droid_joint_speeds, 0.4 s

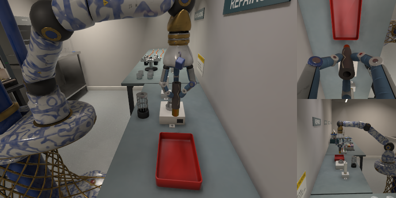R joints 50 49 60 60 -41 91 -136, 576 -211 191, -1 0 -100, -71 70 0, 21, tips 0 -18 145, 16 9 145, -16 9 145. Torso joints 525. Camera 436 -636 388, 10 89 -44, 99 -14 -5

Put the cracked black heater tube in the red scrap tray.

[0.21, 0.24, -0.03, -0.31, -0.15, 0.06, -0.57, 0.95, 0.000, 0.000, 0.000, 0.000, 0.000, 0.000, 0.000, 0.000, 0.000, 0.003]
